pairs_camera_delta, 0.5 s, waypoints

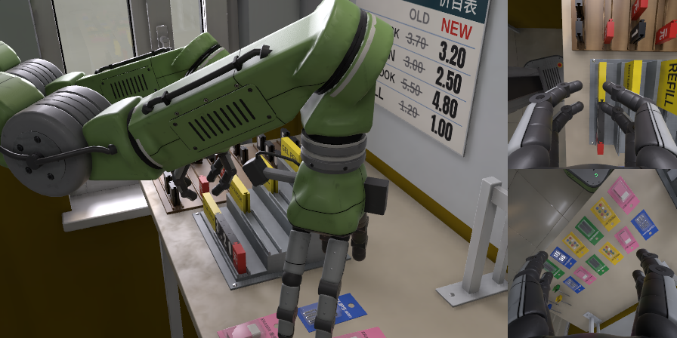R 76 123 578, 2 89 46, 39 -43 81, 126, tips 18 -74 147, 18 74 147, -18 74 147, -18 -74 147. L -95 29 990, -7 75 66, 94 -17 29, 29, tips 19 22 147, 18 -23 147, -18 -21 146, -18 21 146. Base. Camera 1429, -2 -89 -46

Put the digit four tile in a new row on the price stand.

R: position x=+0 y=+0 z=+0 rotation rx=-0.1 ry=+0.0 rz=+0.0 middle middle_x=+0 middle_y=+0 middle_z=+0 | L: position x=-78 y=-23 z=+136 rotation rx=+2.0 ry=-0.7 rz=+0.2 grip=-1 thumb thumb_x=+0 thumb_y=-1 thumb_z=+0 index index_x=+0 index_y=+0 index_z=+0 middle middle_x=+0 middle_y=+0 middle_z=+0 ring ring_x=+0 ring_y=+1 ring_z=+0 | base forward=+0 left=+0 turn_left=+0.0
